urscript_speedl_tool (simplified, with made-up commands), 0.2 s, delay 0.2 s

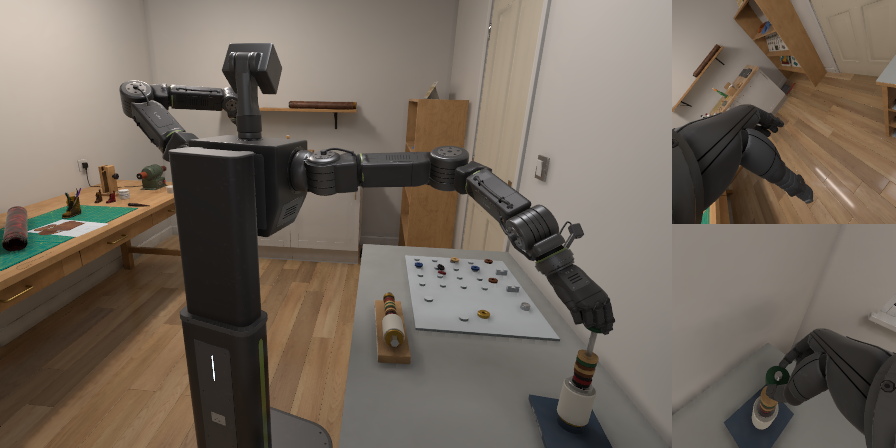R 474 378 598, 44 90 6, 16 -1 -99, 16, tips 13 18 105, 13 57 106, 6 37 57, -8 35 51, -18 34 46. L -321 193 1498, 0 100 0, -38 0 -92, 81, tips 13 10 103, 18 -89 104, 3 -89 105, -11 -90 102, -24 -88 86. Base. Camera 626, 1 31 95, 100 -2 0

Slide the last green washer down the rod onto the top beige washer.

right: speedl(in_tool([-0.039, 0.000, 0.080, 0.00, 0.00, 0.00]), a=5)
right: rq_move(251)
right: set_thumb([0.000, 0.000, 0.000])
right: set_index([0.000, 0.000, 0.000])
right: set_middle([0.000, 0.000, 0.000])
right: set_ring([0.000, 0.000, 0.000])
right: set_little([0.000, 0.000, 0.000])
left: speedl(in_tool([0.000, 0.000, 0.000, 0.00, 0.00, 0.00]), a=5)
left: rq_move(0)
left: set_thumb([0.000, 0.000, 0.000])
left: set_index([0.000, 0.000, 0.000])
left: set_middle([0.000, 0.000, 0.000])
left: set_ring([0.000, 0.000, 0.000])
left: set_little([0.000, 0.000, 0.000])
set_base([0.000, 0.000, 0.00])
